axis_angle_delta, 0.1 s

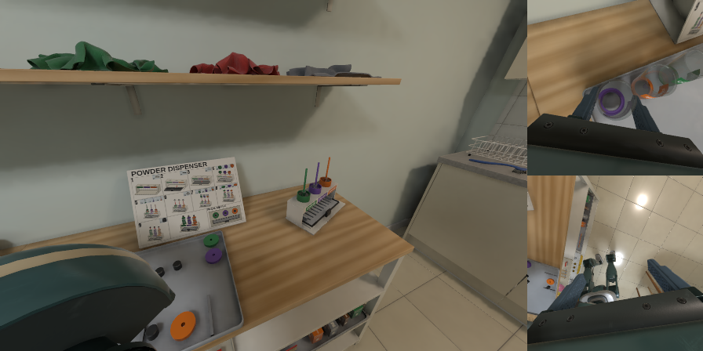R 404 -255 497, 0 0 -100, 0 -100 0, 110. L -28 787 81, 54 20 -81, 35 -94 0, 57. Base. Head 34 27. Camera 105 52 552, 74 50 -45, 56 -83 0

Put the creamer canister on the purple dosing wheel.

right position: 0.0 0.0 0.0
left position: 0.0 0.0 2.2; rotation: 0.23 -0.88 -0.41 0.1; gripper: 5.3
base: 0.0 0.0 0.0
